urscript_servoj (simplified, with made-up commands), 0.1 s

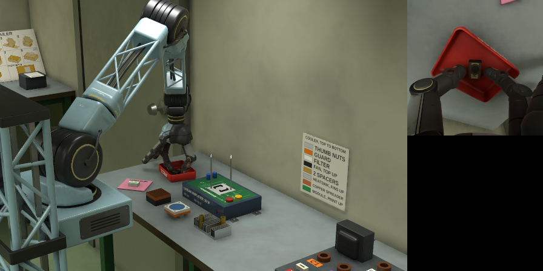R joints -16 51 25 92 -28 43 -56, 675 393 28, 0 0 -100, -33 94 0, 32, tips 0 -29 176, 30 125 157, 0 27 178, -30 124 157. Torso joints 547. Camera -611 -1433 896, 58 75 -32, 79 -61 0
servoj([-0.2708, 0.8831, 0.4363, 1.6097, -0.4968, 0.7551, -0.9760])
rq_move(201)
set_thumb([0.000, -0.029, 0.176])
set_index([0.030, 0.125, 0.157])
set_middle([0.000, 0.027, 0.178])
set_ring([-0.030, 0.124, 0.157])
set_torso([0.547])

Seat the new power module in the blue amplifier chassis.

servoj([-0.2652, 0.8649, 0.4437, 1.6131, -0.4890, 0.7699, -0.9813])
rq_move(196)
set_thumb([0.000, -0.031, 0.176])
set_index([0.030, 0.124, 0.157])
set_middle([0.000, 0.029, 0.178])
